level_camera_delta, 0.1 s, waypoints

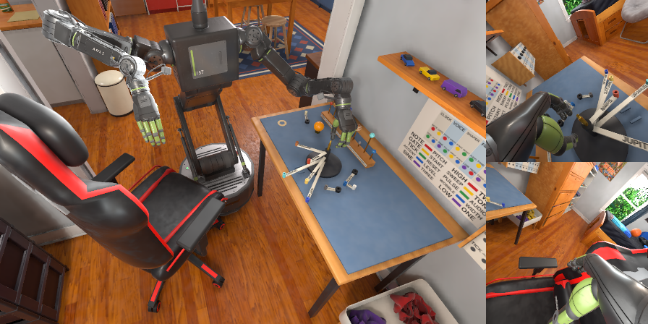R -305 616 711, 0 100 0, 39 0 -92, 96, tips 15 -12 123, 21 106 124, 4 106 125, -13 107 122, -28 104 102. L 387 759 807, -10 99 -7, -30 4 95, 34, tips 15 -22 124, 24 -72 126, 7 -72 126, -10 -41 62, -21 -39 56. Base. Camera 1604, 0 74 67, 100 1 0

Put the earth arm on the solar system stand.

R500500500500500500500t500500500 L560505483503488499503t500502500i500498500m500499500r500500501l501500501 B500500500
